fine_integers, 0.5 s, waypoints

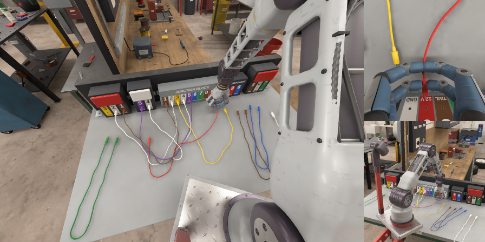R 780 150 36, 1 0 -100, -45 89 0, 0, tips 18 -7 130, 18 5 130, -18 11 128, -18 -10 129. Base. Head 16 55. Camera 242 210 594, 55 16 -82, 28 -96 0
77960,14981,3576,-7240,30479,-29,0,1834,-684,12960,1842,468,12974,-1842,1058,12842,-1842,-1044,12868,0,0,0,2819,9624

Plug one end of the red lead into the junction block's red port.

80674,16392,3376,-7130,30616,-58,0,1849,1064,11579,1842,-2218,10698,-1842,-1451,10952,-1842,1517,10903,-13,-8,0,2784,9601
